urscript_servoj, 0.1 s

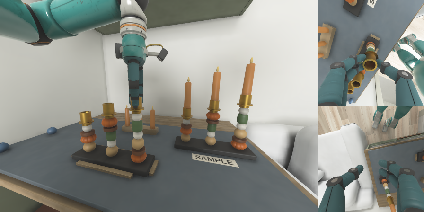R joints 126 56 -78 110 -63 91 150, 391 -70 294, 1 -1 -100, -36 93 -1, 34, tips 0 -26 146, 12 25 147, -12 25 147. L joints 60 97 -25 135 -72 96 -65, 318 307 208, -1 1 -100, -57 -82 0, 19, tips 0 18 144, 12 -19 146, -12 -17 146. Torso joints 450. Base. Head 46 11. Camera 170 67 247, 68 70 -19, 72 -70 0
servoj([2.2071, 0.9844, -1.3666, 1.9184, -1.1037, 1.5877, 2.6179]) # right
rq_move(186) # right
set_thumb([0.000, -0.026, 0.146]) # right
set_index([0.012, 0.025, 0.147]) # right
set_middle([-0.012, 0.025, 0.147]) # right
servoj([1.0459, 1.6885, -0.4307, 2.3574, -1.2544, 1.6769, -1.1425]) # left
rq_move(216) # left
set_thumb([0.000, 0.018, 0.144]) # left
set_index([0.012, -0.019, 0.146]) # left
set_middle([-0.012, -0.017, 0.146]) # left
set_torso([0.450])
set_base([0.000, 0.000, 0.0000])
set_head([0.8002, 0.1931])

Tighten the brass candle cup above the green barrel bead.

set_thumb([0.000, -0.026, 0.145]) # right
set_middle([-0.012, 0.025, 0.146]) # right
servoj([1.0104, 1.6897, -0.3896, 2.3574, -1.2567, 1.6752, -1.4963]) # left
rq_move(246) # left
set_thumb([0.000, -0.012, 0.128]) # left
set_index([0.012, 0.006, 0.135]) # left
set_middle([-0.012, 0.008, 0.134]) # left
set_base([0.000, 0.000, -0.0001])
